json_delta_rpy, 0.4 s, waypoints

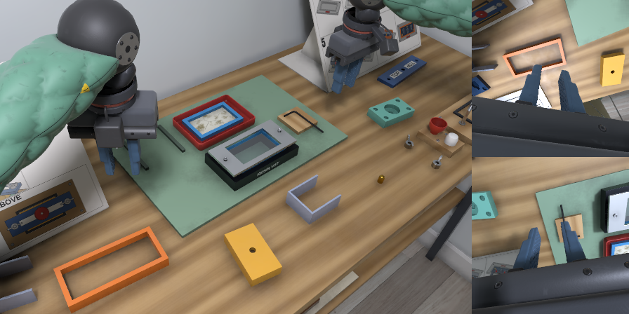R 732 -429 146, 0 0 -100, -1 100 0, 30. L 736 74 199, 0 -1 -100, -58 -81 0, 26. Base. Camera 302 246 667, 53 -48 -70, -63 -78 6

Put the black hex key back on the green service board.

{"right": {"position": {"x": -0.8, "y": -1.1, "z": 2.2}, "rotation": {"roll": -0.1, "pitch": 0.2, "yaw": 0.0}}, "left": {"position": {"x": 0.6, "y": -0.3, "z": -0.6}, "rotation": {"roll": -0.3, "pitch": 0.1, "yaw": -0.2}}}
